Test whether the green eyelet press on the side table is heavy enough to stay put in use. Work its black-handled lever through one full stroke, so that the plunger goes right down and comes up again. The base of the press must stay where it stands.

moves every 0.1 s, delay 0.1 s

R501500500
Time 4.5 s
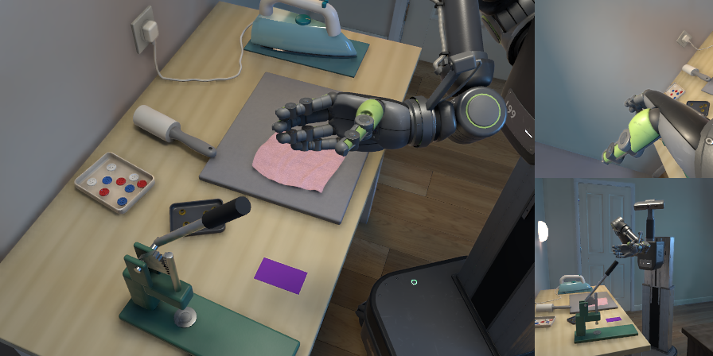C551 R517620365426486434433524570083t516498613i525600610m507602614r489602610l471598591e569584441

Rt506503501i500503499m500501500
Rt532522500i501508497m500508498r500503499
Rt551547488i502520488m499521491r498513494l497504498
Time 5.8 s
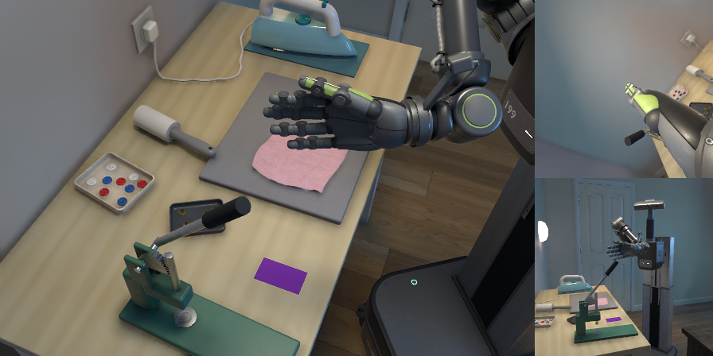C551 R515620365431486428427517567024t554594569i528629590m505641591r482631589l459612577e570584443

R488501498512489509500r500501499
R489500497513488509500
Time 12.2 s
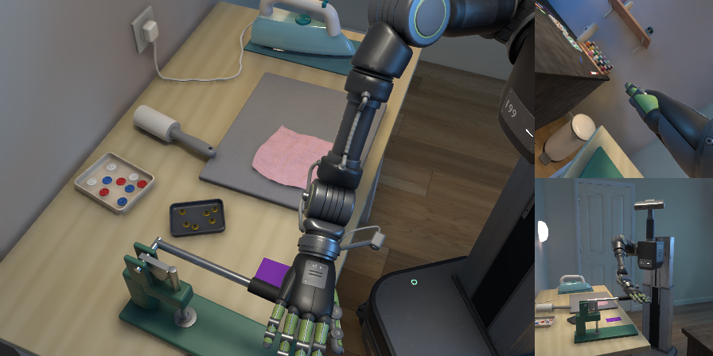C551 R519699332481588457484454413025t554594569i528630589m505641591r482630590l458613576e555615421

R501488500498500496500
R500473500496500495500
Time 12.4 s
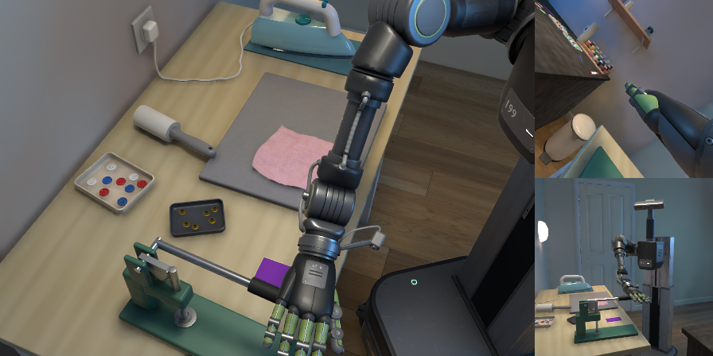C551 R519698333482589457484455412025t554594569i528630589m505641591r482630590l458613576e555614422

R498459501495500493500
R495452503495500492500
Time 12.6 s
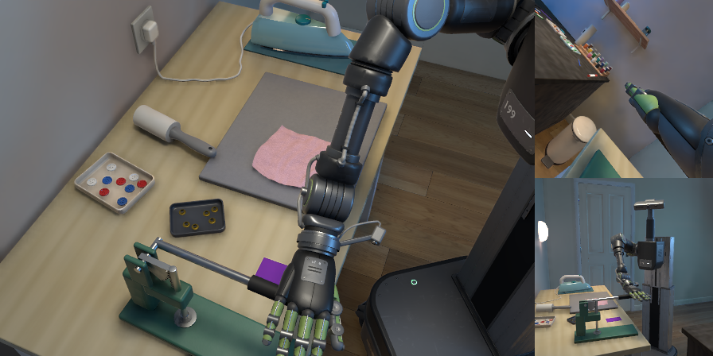C551 R519692332485588455482453414025t554594569i528630589m505641591r482630590l458613576e555610425

R491449505495500491500
R487448507495499490500
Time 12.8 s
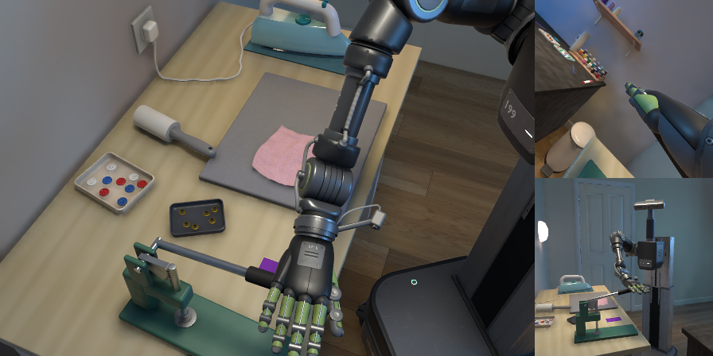C551 R517681333490587452479451416025t554594569i528630589m505641591r482630590l458613576e556605429

R483449509495499490500
R481452510495500490500
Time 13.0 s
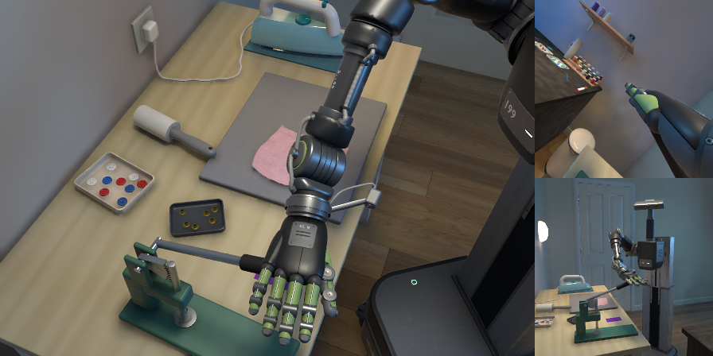C551 R514671334497586449476450417025t554594569i528630589m505641591r482630590l458613576e557600430

R480457510495500490500
R480463510496499491500
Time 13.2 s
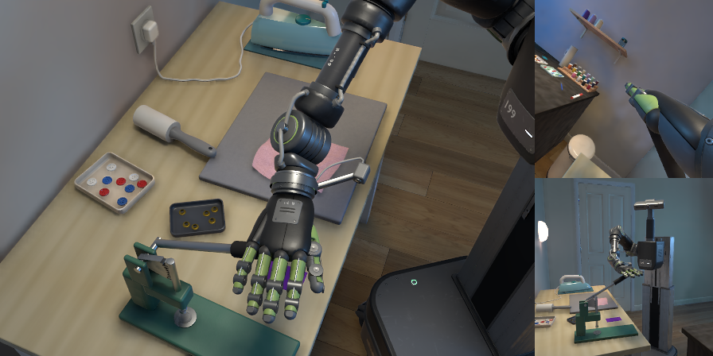C551 R510661337502584446472449419025t554594569i528630589m505641591r482630590l458613576e559598430

R481470510497499493500
R482474509497500495500
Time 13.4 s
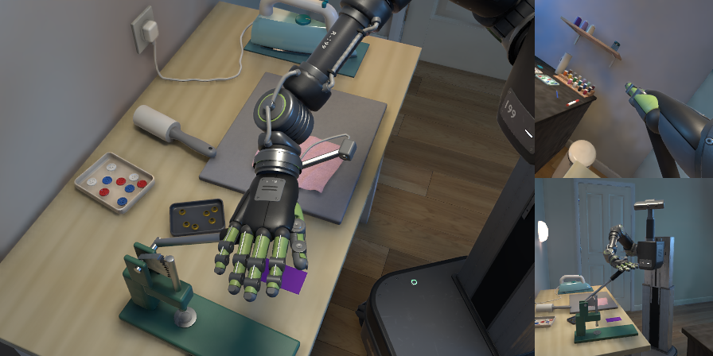C551 R506654339508582444470448420025t554594569i528630589m505641591r482630590l458613576e560597430

R482475509497500496500
R484471512498500497500
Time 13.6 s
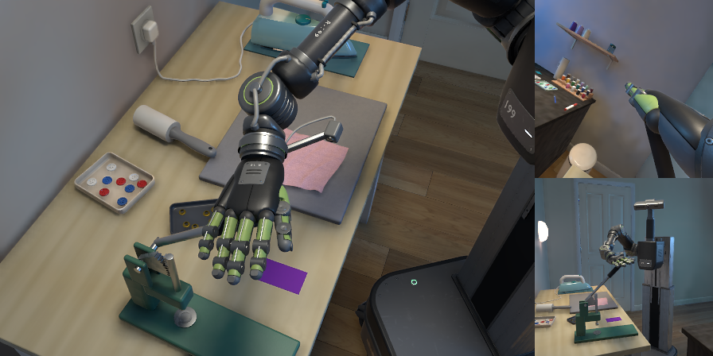C551 R502648341511581442468448421025t554594569i528630589m505641591r482630590l458613576e560598430

R488465516
R492462522
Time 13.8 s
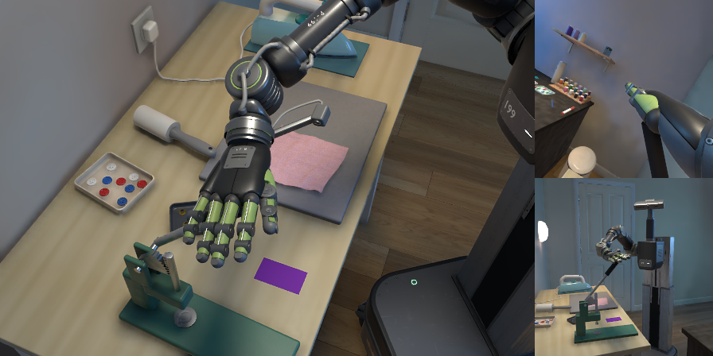C551 R499642343512580442468448421025t554594569i528630589m505641591r482630590l458613576e560596430

R496466527
R499477522
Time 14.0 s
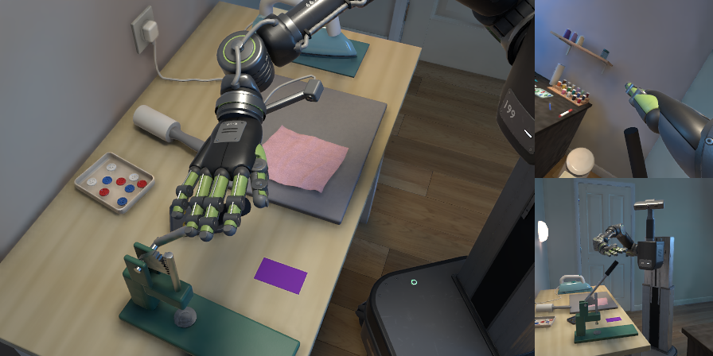C551 R497635348512580441467447421025t554594569i528630589m505641591r482630590l458613576e562593433

R501490511
hold
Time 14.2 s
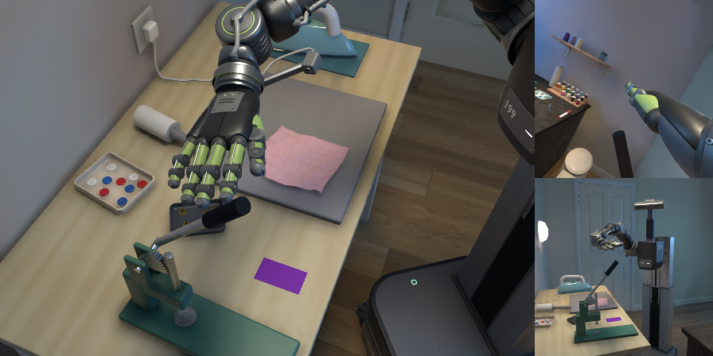C551 R497631353512580441467447422025t554594569i528630589m505641591r482630590l458613576e563592434

hold
hold
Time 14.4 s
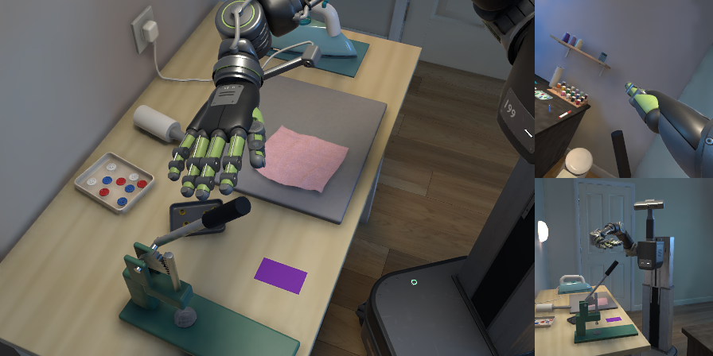C551 R497631353512580441467447421025t554594569i528630589m505641591r482630590l458613576e563592434

hold
hold
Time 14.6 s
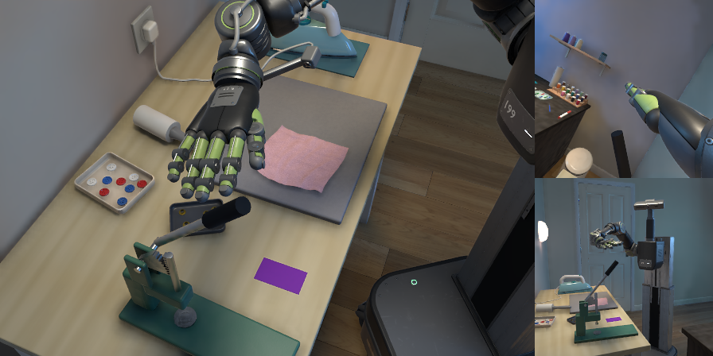C551 R497631353512580441467447421025t554594569i528630589m505641591r482630590l458613576e563592434

hold
hold
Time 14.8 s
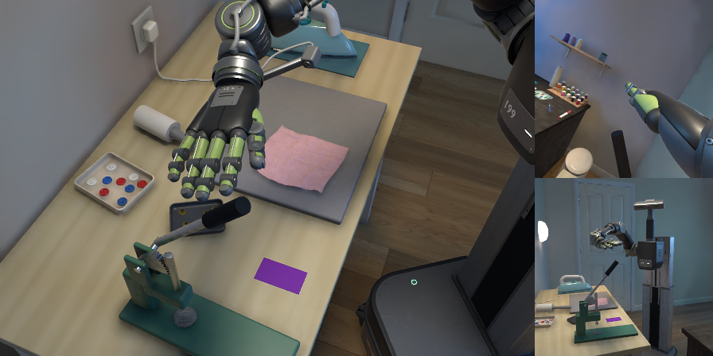C551 R497631353512580441467447421025t554594569i528630589m505641591r482630590l458613576e563592434

hold
hold
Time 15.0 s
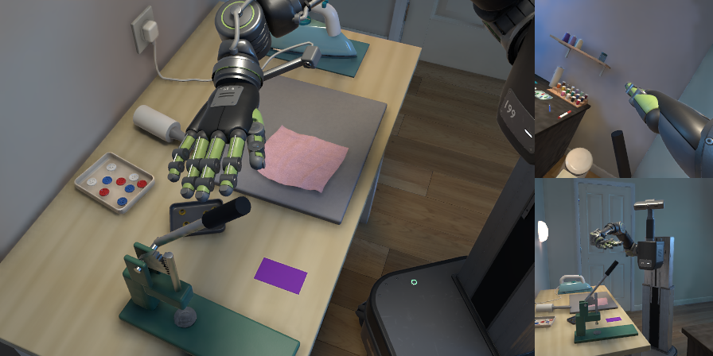C551 R497631353512580441467447421025t554594569i528630589m505641591r482630590l458613576e563592434

hold
hold
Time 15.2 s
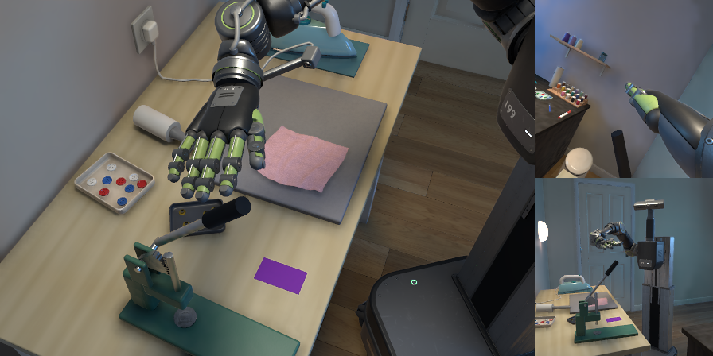C551 R497631353512580441467447421025t554594569i528630589m505641591r482630590l458613576e563592434

done
